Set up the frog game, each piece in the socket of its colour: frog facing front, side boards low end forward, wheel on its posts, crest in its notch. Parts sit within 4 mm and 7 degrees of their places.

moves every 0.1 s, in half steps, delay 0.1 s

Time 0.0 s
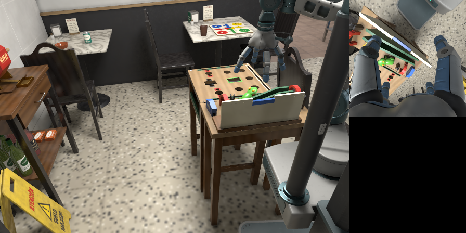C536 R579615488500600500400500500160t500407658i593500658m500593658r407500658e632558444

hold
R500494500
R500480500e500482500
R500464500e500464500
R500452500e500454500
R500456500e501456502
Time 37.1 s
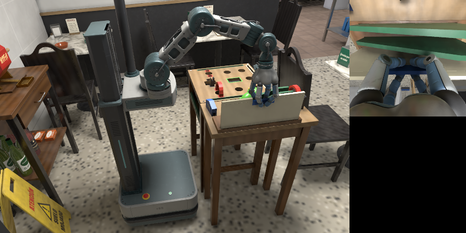C536 R588656488502598483579488440019t500481656i520500657m500518657r482500657e519569503

Rt500519489i468500479m500469479r532500479
Rt500518490m500470480
hold
R501496502
hold
hold
R500496500
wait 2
R500478500
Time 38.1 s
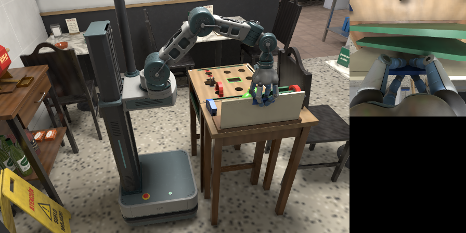C536 R588656488502598483579488440016t500482655i518500657m500517656r483500657e520569503

R500458500499500498500
R500440500
R498426501498500497500
R498406501497500495500
R499390503497500495500
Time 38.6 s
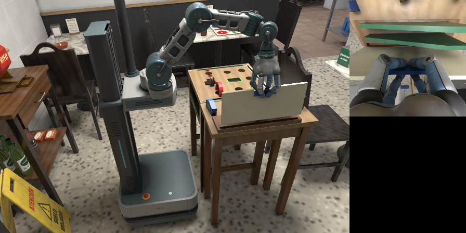C536 R588643488504598482579486440016t500482655i518500657m500517656r483500657e517565504

R501380509499496496500
R505380516499494496500
R506396527498490497500
R509418539496486498500
R513434549497484499500
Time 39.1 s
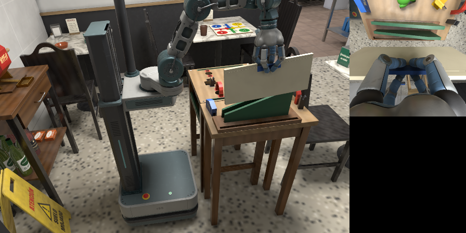C536 R589614492509598482581482445016t500482655i518500657m500517656r483500657e516556511

R518448574499474498500
R525466603499464498500
R527488617499458498500
R529508620499458498500
R528520615499458498500e502514506
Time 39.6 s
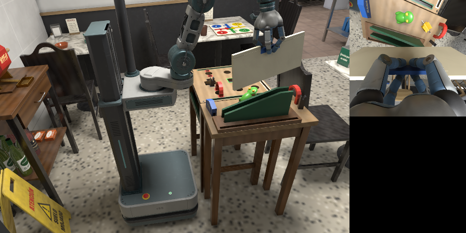C536 R595605516516598486593480470016t500482655i518500657m500517656r483500657e521553527

R528524615500458500500
R531530619500456500500
R531532619500456500500
R527534614500458500500t500517491i468500478
R528534615501458502500
